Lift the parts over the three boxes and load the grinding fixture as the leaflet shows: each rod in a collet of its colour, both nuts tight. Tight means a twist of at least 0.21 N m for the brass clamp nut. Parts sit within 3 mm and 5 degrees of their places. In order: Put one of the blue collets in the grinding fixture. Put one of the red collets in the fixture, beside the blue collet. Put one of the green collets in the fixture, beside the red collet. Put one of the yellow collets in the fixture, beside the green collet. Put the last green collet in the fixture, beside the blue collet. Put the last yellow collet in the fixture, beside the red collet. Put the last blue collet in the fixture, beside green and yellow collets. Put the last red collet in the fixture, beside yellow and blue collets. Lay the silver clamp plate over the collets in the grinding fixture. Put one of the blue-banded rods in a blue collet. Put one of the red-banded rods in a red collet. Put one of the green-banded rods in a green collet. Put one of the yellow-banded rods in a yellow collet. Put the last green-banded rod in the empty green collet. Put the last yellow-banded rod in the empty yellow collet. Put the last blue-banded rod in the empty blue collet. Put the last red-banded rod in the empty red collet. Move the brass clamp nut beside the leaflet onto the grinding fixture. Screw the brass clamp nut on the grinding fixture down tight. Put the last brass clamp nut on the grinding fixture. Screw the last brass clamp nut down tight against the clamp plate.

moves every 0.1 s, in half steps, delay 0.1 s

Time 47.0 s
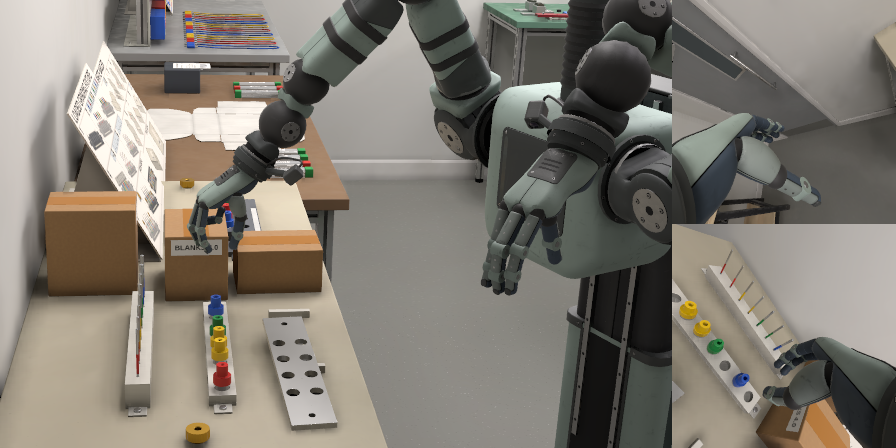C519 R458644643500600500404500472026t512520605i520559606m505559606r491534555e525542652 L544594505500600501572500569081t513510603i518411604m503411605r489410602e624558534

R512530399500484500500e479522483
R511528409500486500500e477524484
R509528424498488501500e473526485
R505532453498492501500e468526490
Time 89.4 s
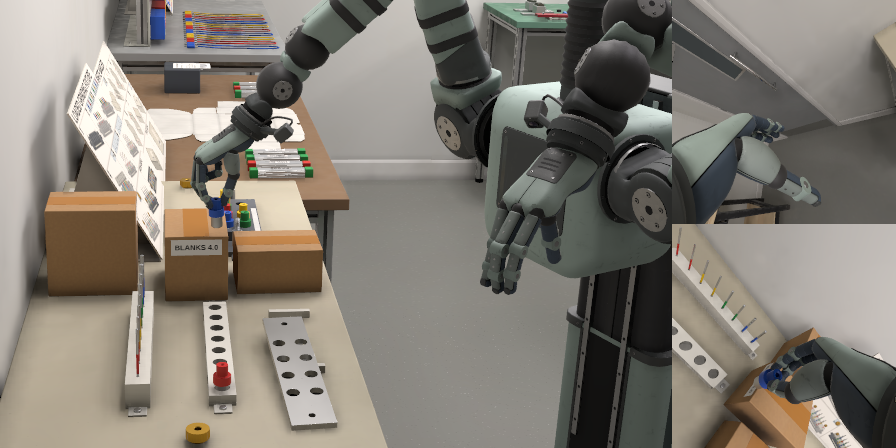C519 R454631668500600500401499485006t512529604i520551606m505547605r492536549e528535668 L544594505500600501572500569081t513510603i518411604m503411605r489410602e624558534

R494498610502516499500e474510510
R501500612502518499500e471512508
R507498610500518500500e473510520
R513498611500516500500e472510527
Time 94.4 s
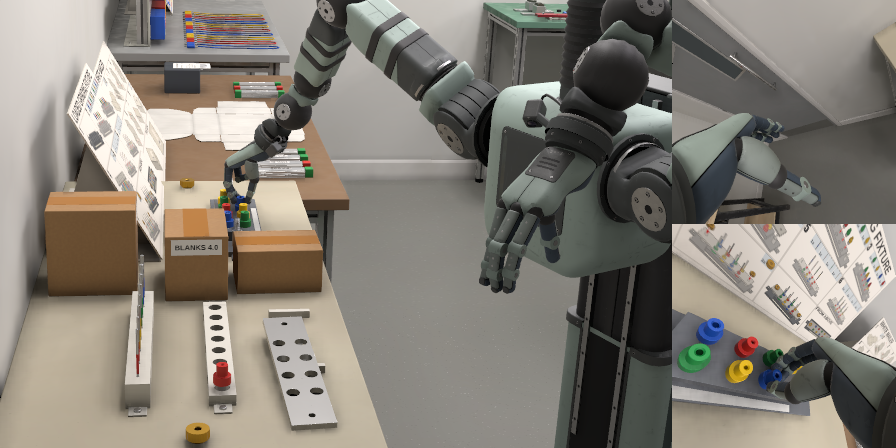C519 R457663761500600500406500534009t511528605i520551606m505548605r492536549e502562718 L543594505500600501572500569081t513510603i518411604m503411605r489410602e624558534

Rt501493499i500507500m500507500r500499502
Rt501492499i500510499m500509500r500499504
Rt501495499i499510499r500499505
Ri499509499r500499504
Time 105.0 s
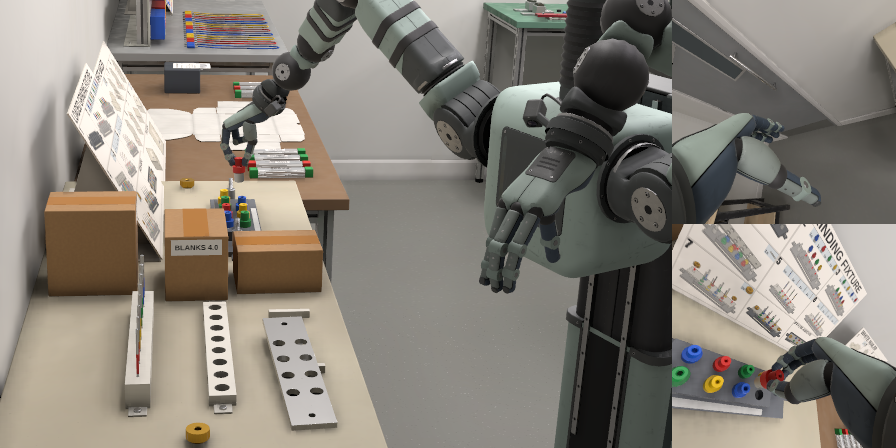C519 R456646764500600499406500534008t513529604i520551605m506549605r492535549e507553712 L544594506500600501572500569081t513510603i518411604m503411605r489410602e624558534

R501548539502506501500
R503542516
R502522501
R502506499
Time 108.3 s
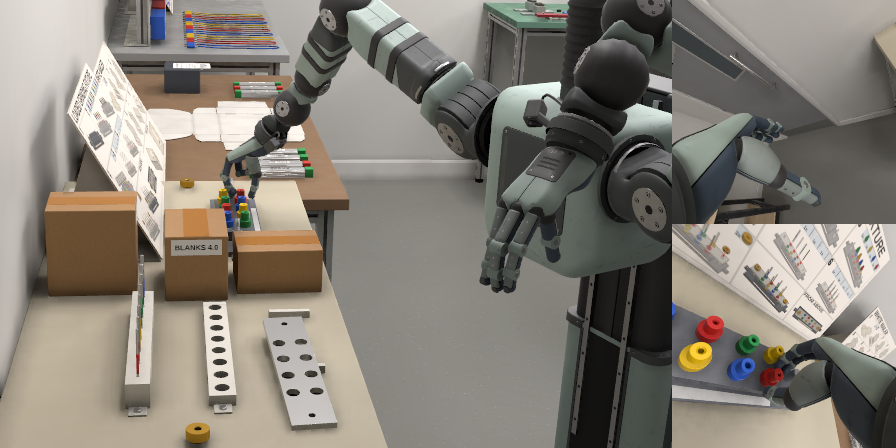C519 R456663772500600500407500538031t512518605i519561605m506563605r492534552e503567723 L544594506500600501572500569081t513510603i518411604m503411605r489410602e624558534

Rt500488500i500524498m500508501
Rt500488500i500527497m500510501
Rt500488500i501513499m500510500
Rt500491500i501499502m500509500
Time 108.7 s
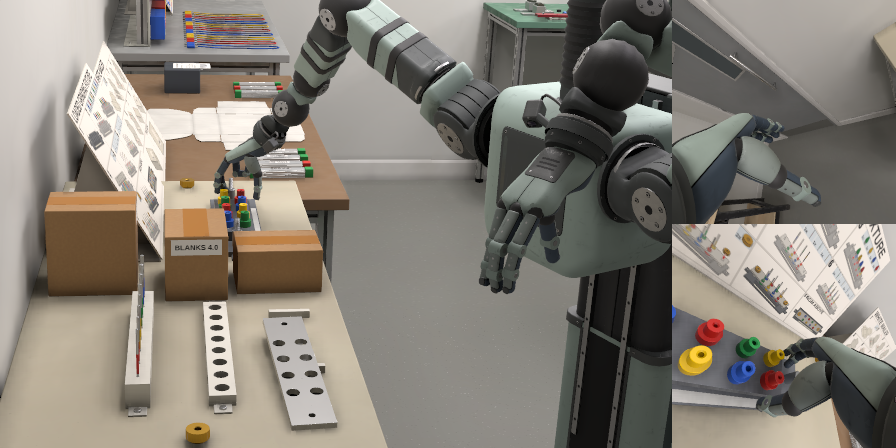C519 R455663771500600500407500537065t512504605i519589603m506575606r492534555e503567723 L543594505500600501572500569081t513510603i518411604m503411605r489410602e624558534

Ri501492503
Ri500492502
hold
Ri500498500
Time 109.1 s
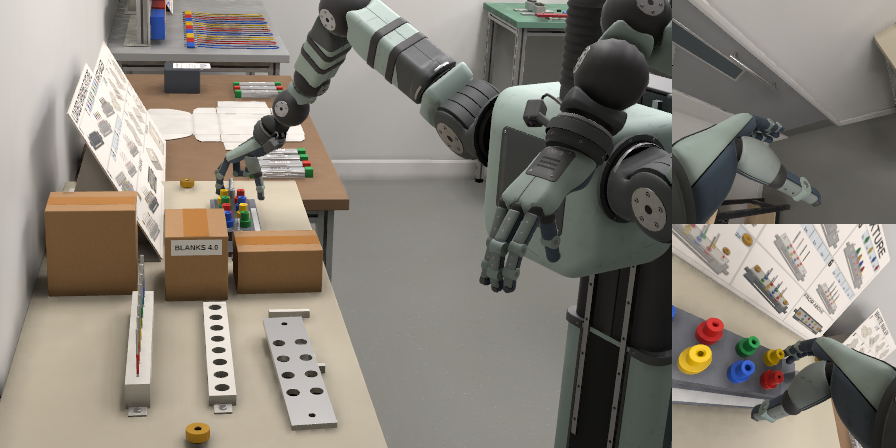C519 R456663772500600500407500537072t512497605i520582605m506582606r492534555e503567723 L544594506500600500572500569081t513510603i518411604m503411605r489410602e624558534

hold
hold
hold
R503488497
R502468493
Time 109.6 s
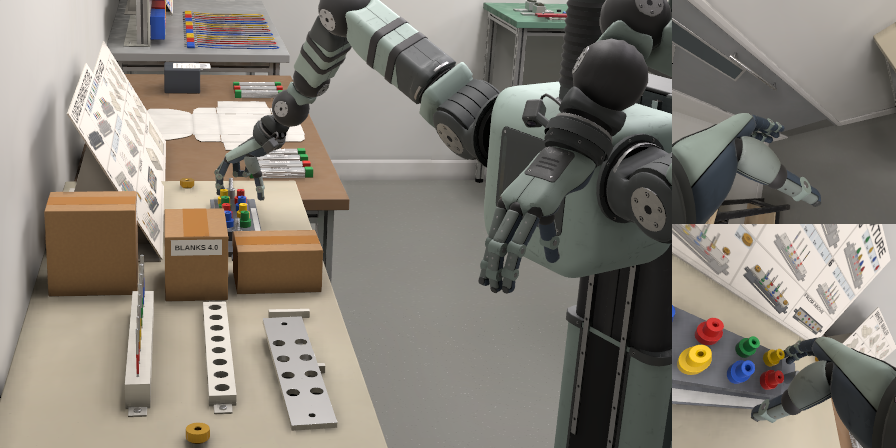C519 R456663772500600500407500537072t512497605i520581605m506582606r492534555e503567723 L543594506500600501572500569081t513510603i518411604m503411605r489410602e624558534

R500458471500498500500
R501464437500494500500
R500470413500490500500
R500472400500488500500
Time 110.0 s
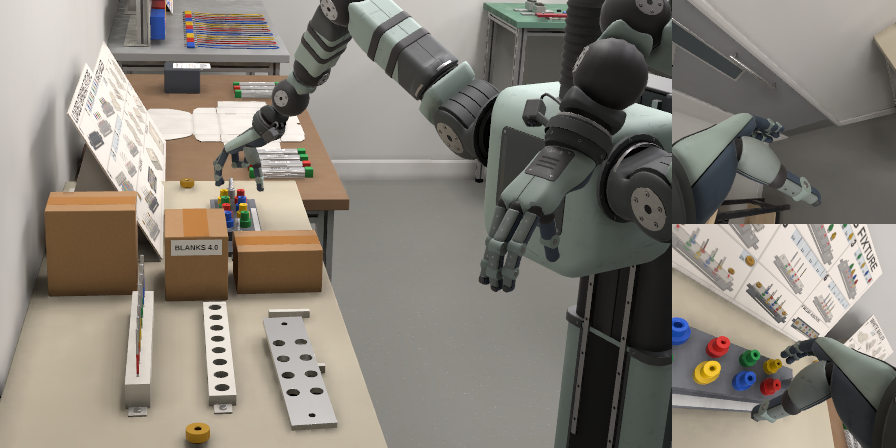C519 R456657765500600500407500536072t512497605i520581605m506582606r492534555e504560717 L543594506500600500572500569081t513510603i518411604m503411605r489410602e624558534

R499470396502488499500
R499472396502490499500
R499472396499490498500
R500472398499490498500
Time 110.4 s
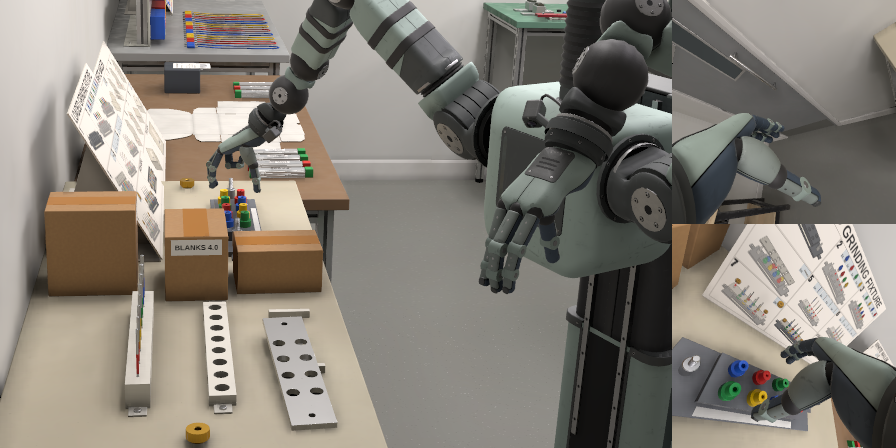C519 R455651743500600502404499528072t512497605i520581605m506582606r492534555e504551702 L543594505500600501572500569081t513510603i518411604m503411605r489410602e624558534

R499472396500488500500
R499472396500488500500
R500472398500488500500
R498472399500488500500
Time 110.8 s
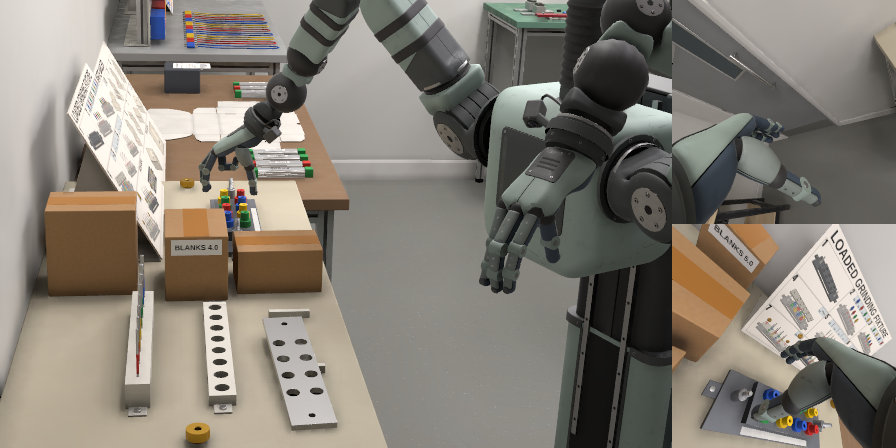C519 R454645721500600502402500520072t512497605i520581605m506582606r492534555e508545685 L543594505500600501572500569081t513510603i518411604m503411605r489410602e624558534

R496476399499488498500
R493484398499490498500
R493494396500492500500
R495498395500492500500
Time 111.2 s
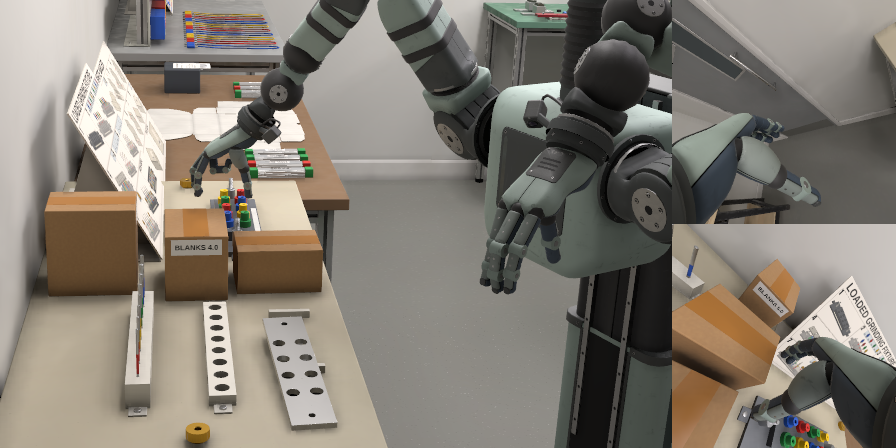C519 R453640699501600502401500512072t512497605i520581605m506582606r492534555e514542668 L544594505500600501572500569081t513510603i518411604m503411605r489410602e624558534

R501500396500492500500
R507500396500492500500
R516504397500492500500e539504449
R531512404500490500500e537492477
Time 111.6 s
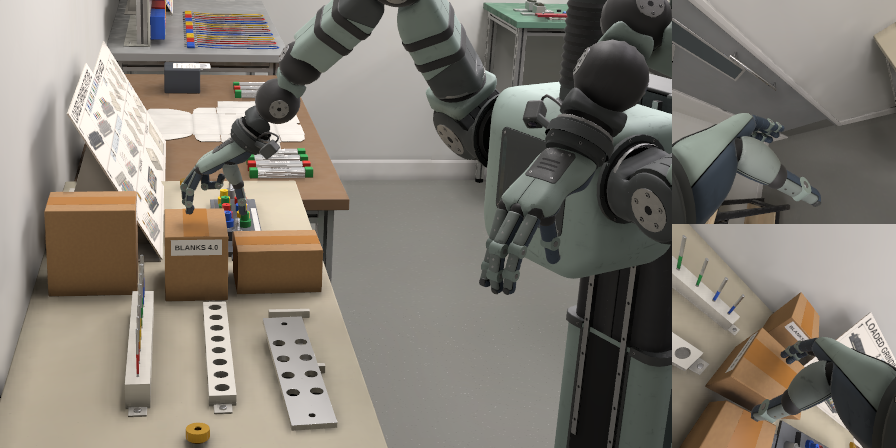C519 R453640676500600503400500506072t512497605i520581605m506582606r492534555e521544652 L544594505500600501572500569081t513510603i518411604m503411605r489410602e624558534

R540518409500490500500e532488495
R545522410500490500500e526490497
R547524410500490500500e520494496
R545522410499490498500e512498497
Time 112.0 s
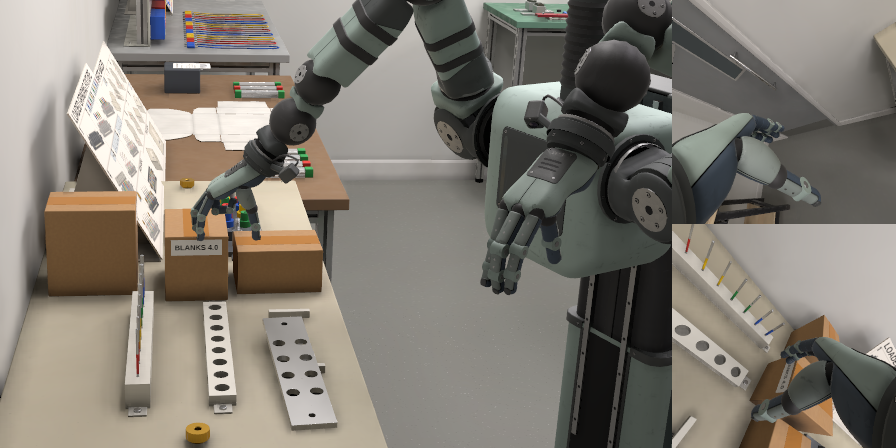C519 R461644655500600504400500499072t512497605i520581605m506582606r492534555e529542649 L544594505500600501572500569081t513510603i518411604m503411605r489410602e624558534

R546524408501490498500e503502495
R546524408502490499500e494506493
R548524407500490500500e487510491
R547524410500490500500e480516487
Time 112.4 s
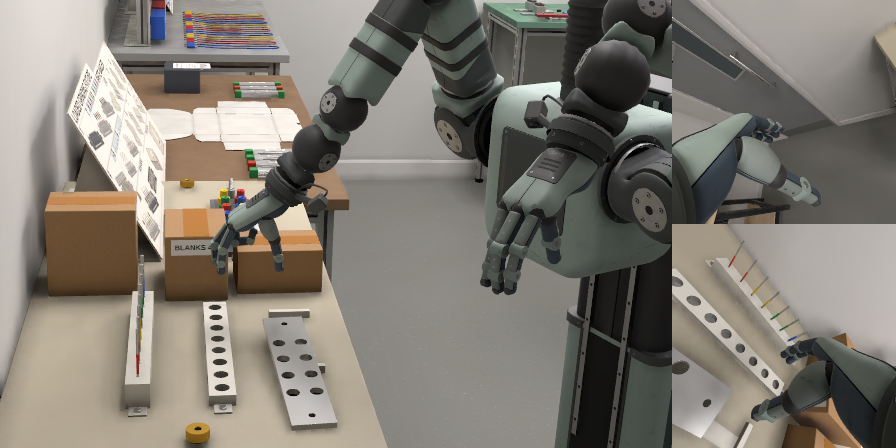C519 R470649635500600505400501491072t512497605i520581605m506582606r492534555e531542648 L544594505500600501572500569081t513510603i518411604m503411605r489410602e624558534

R547524410500490500500e474522482
R547522410500490500500e471528479
R546522414500490500500e470534475
R542524421500490500500e471538471
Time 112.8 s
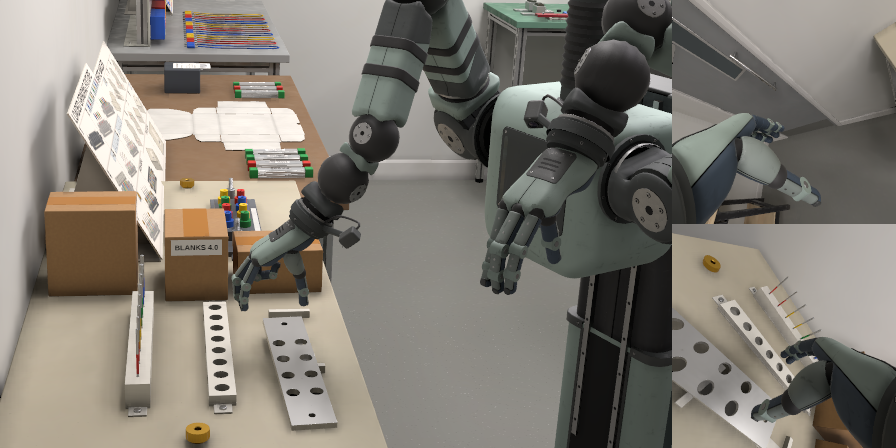C519 R480654615500600505401501484072t512497605i520581605m506582606r492534555e526546644 L544594505500600501572500569081t513510603i518411604m503411605r489410602e624558534

R531528441499492498500e469540473
R518532468e467540480
R507528490e471532487
R502514499e486518494
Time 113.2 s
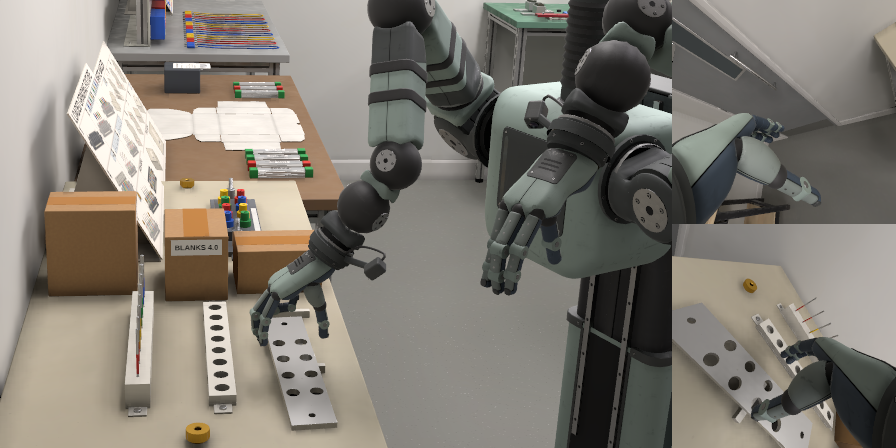C519 R487660602501600506402502479072t512497605i520581605m506582606r492534555e520554639 L544594505500600501572500569081t513510603i518411604m503411605r489410602e624558534

hold
hold
hold
R501500504
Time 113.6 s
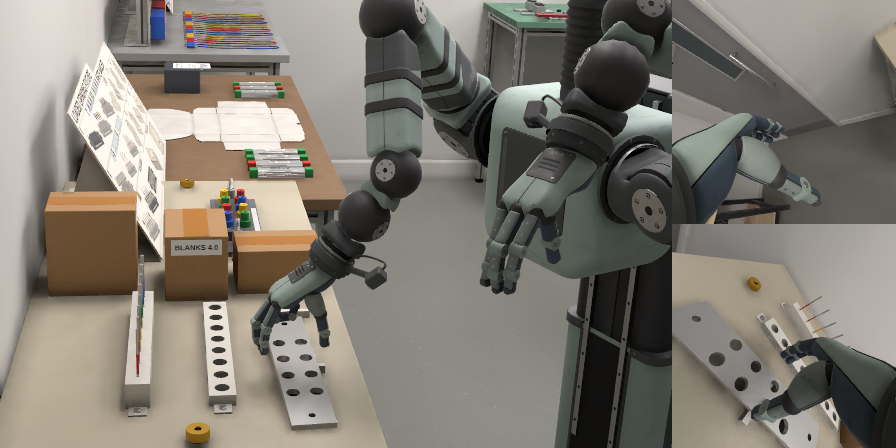C519 R487662601501600505402502479072t512497605i520581605m506582606r492534555e518556639 L544594505500600501572500569081t513510603i518411604m503411605r489410602e624558534

R501504504
R506520505501502504500e490522486
R508536506504504505500e481540476
R507540504503504503500e472546481
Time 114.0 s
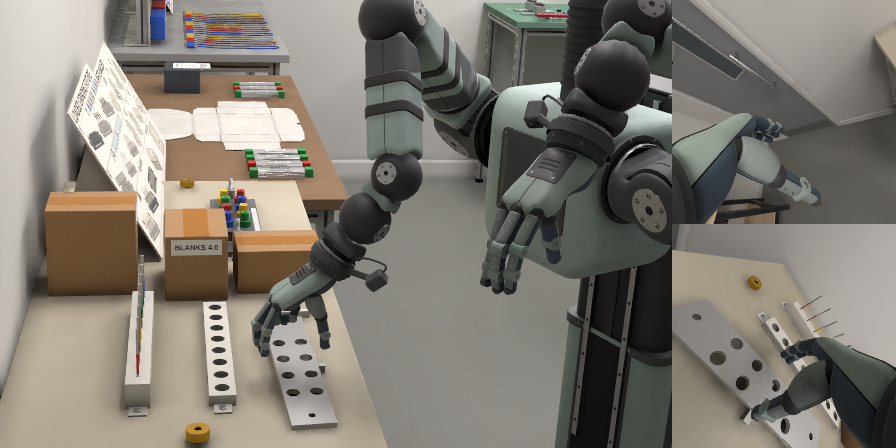C519 R487664602500600506402501479072t512497605i520581605m506582606r492534555e517558637 L544594505500600501572500569081t513510603i518411604m503411605r489410602e624558534

R504536505e470542490
R501522504e479526498
hold
R501498504
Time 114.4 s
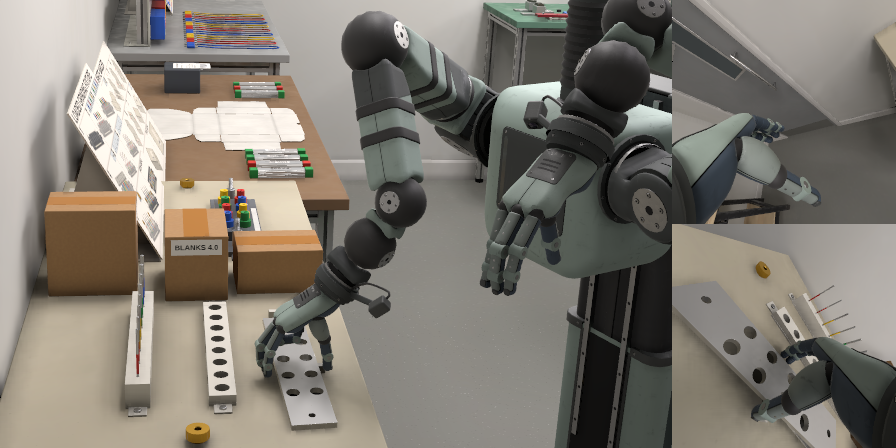C519 R488671602499600507402500481072t512497605i520581605m506582606r492534555e512566635 L544595505500600501572500569081t513510603i518411604m503411605r489410602e624558534

hold
hold
hold
R499500504
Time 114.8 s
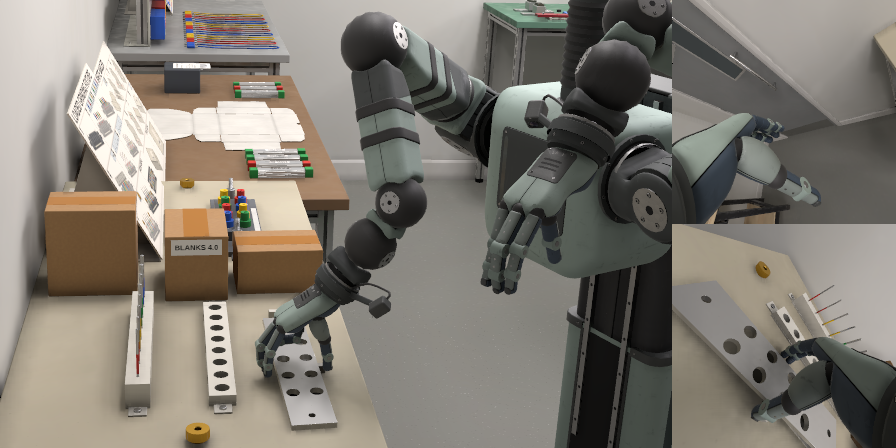C519 R488671602498600507402500481072t512497605i520581605m506582606r492534555e512566635 L544594505500600501572500569081t513510603i518411604m503411605r489410602e624558534

R497500505
hold
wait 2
R502498501t500502500i500496500m500497500
Rt500504500i500495500m500496500
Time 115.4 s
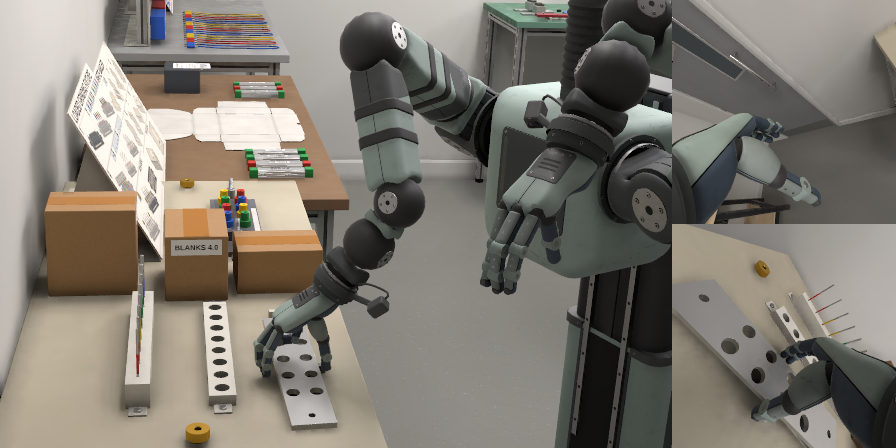C519 R488672602498600507402500481072t512497605i520581605m506582606r492534555e512566635 L544594505500600501572500569081t513510603i518411604m503411605r489410602e624558534

R502498501i500495500
R502498501t500503500i500495500m500496500
Rt500503500i500495500m500496500
R502498501t500503500i500495500m500496500
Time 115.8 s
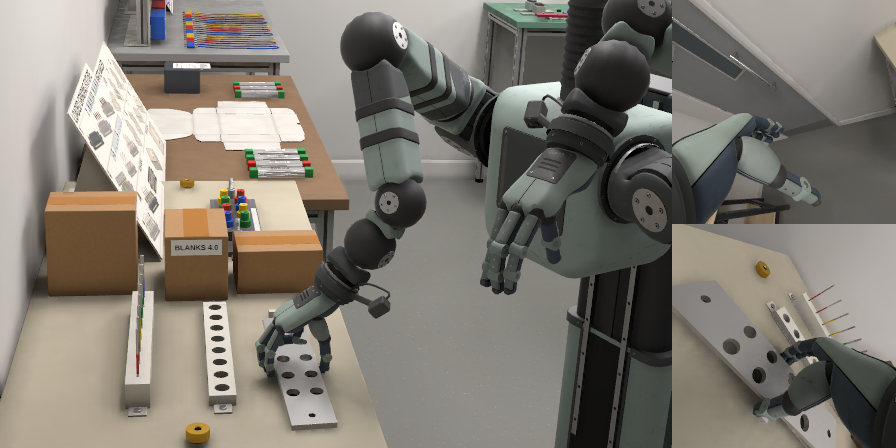C519 R488672602498600507402500481064t512501605i520576605m506578606r492534555e512566635 L544594505500600501572500569081t513510603i518411604m503411605r489410602e624558534

Rt500503500i500499500m500495500
Rt500503500m500495500
Rt500498500i500501500m500495500
Rt500503500i500497500m500498499
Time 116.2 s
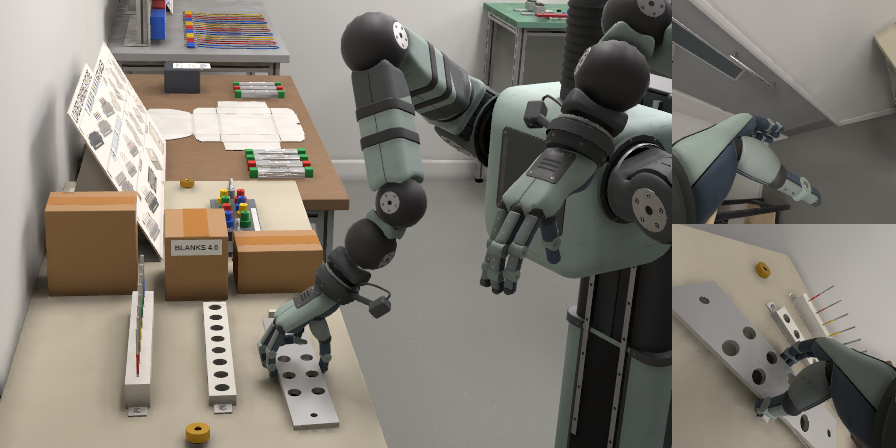C519 R488671602498600507402500481057t512504605i520574605m506573606r492534555e512566635 L544594505500600501572500569081t513510603i518411604m503411605r489410602e624558534

Rt501511500i500493500m500495499r500500498
Rt501520499i499490500m499493498
Rm499492499r500500498
Rt501520498i499490499m500490498r500500498
Rr500500498
Rr500500498
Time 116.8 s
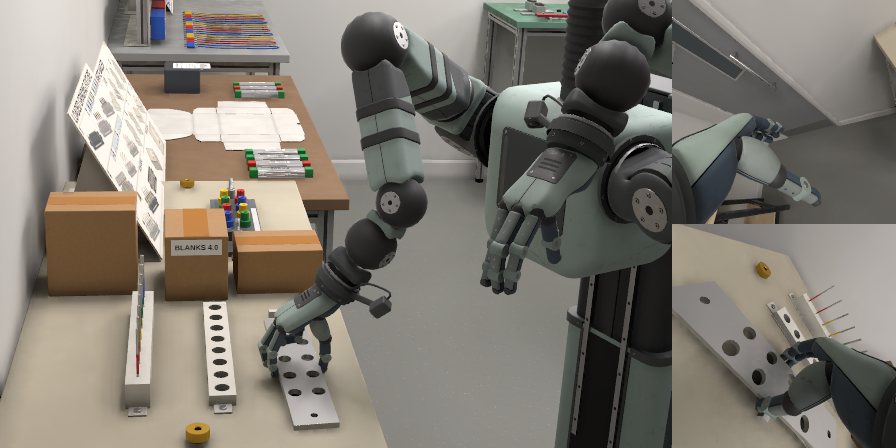C519 R488671602498600507402500481054t512505605i519571605m506572605r492534552e512566635 L544594505500600501572500569081t513510603i518411604m503411605r489410602e624558534

Rr500500498
hold
Rr500500498
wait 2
R501488502m499491499r500501498
R501480502
R501474502
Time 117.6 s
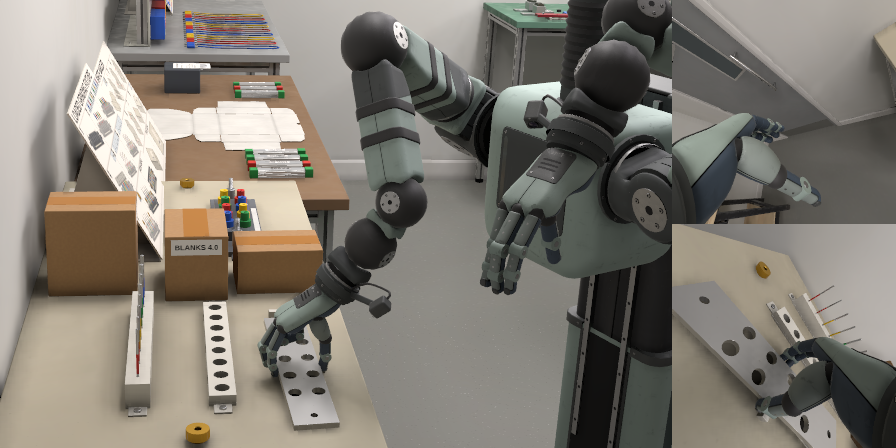C519 R488671602499600507402500481054t512505605i520571605m506571605r492534549e512565635 L544594505500600501572500569081t513510603i518411604m503411605r489410602e624558534

R501472504
R501468504
R501472502
R501482502
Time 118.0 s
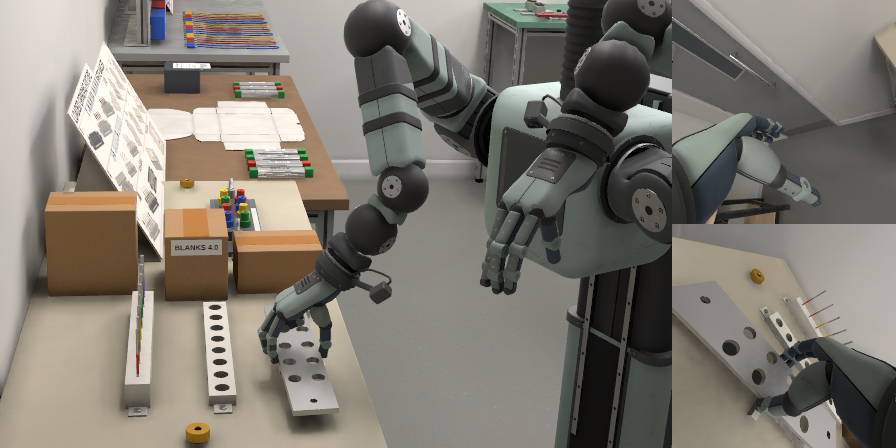C519 R488666602498600507402500481054t513505605i519571605m505572605r492535547e513561638 L544594505500600501572500569081t513510603i518411604m503411605r489410602e624558534

hold
hold
hold
Re505500496
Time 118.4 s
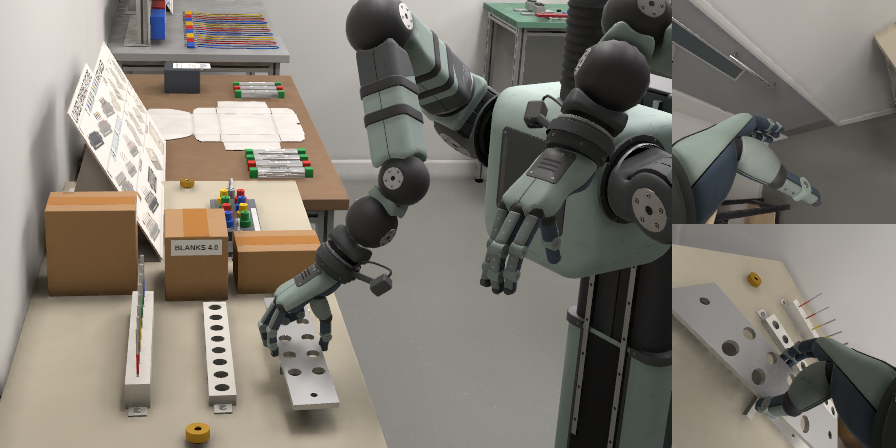C519 R488664602498600507402500481054t513505605i519571605m505572605r492535547e514560639 L544594505500600501572500569081t513510603i518411604m503411605r489410602e624558534

Re518494491
Re531488485
R498494507t500519499r500501499
R492488515
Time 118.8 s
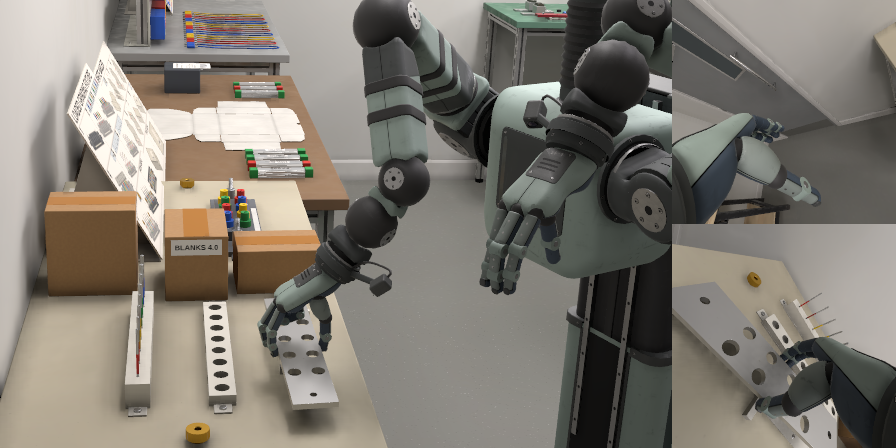C519 R488664602498600507402500481054t513505605i519571605m505572605r492535547e517558637 L544594505500600501572500569081t513510603i518411604m503411605r489410602e624558534

R485480527
R476472538498500499500
R470466548
R465460558498502501500
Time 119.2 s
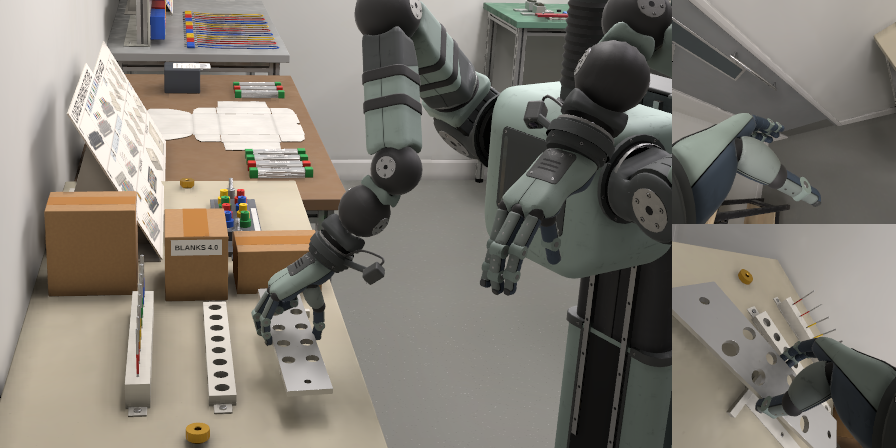C519 R485660607499600507402500481054t512505605i519571605m505571605r492536547e516554642 L544594505500600501572500569081t513510603i518411604m503411605r489410602e624558534

R460454564
R457450567
R457450567
R455450569498500501500e487478593
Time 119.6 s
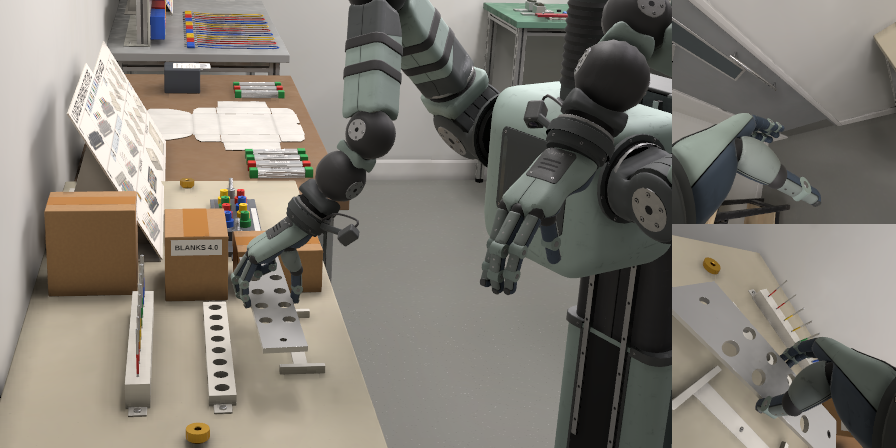C519 R477652619499600506402500482054t512505605i519571605m505571605r492536547e513547657 L544594505500600501572500569081t513510603i518411604m503411605r489410602e624558534

R456452571498502499500
R456456573498502499500
R459460574
R463468579
